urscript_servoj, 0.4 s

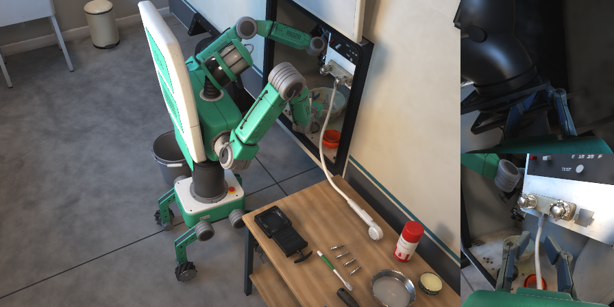R joints 155 6 11 135 147 -66 3, 518 -114 895, 79 62 0, 62 -79 0, 26. L joints 129 1 31 65 25 47 -138, 828 157 1038, 97 11 21, -20 -3 98, 6. Torso joints 25. Base. Camera -451 -1395 2037, 27 67 -69, 92 -39 -1
servoj([2.7136, 0.1057, 0.1994, 2.3546, 2.5696, -1.1551, 0.0483]) # right
rq_move(197) # right
servoj([2.2462, 0.0161, 0.5338, 1.1309, 0.4352, 0.8236, -2.4106]) # left
rq_move(243) # left
set_torso([0.025])
set_base([0.000, 0.000, 0.0000])

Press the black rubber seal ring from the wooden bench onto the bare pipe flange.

servoj([2.7121, 0.1054, 0.1997, 2.3528, 2.5696, -1.1542, 0.0488]) # right
servoj([2.2103, 0.0076, 0.5273, 1.0584, 0.4186, 0.7812, -2.4065]) # left
rq_move(255) # left
set_base([0.000, 0.000, -0.0001])
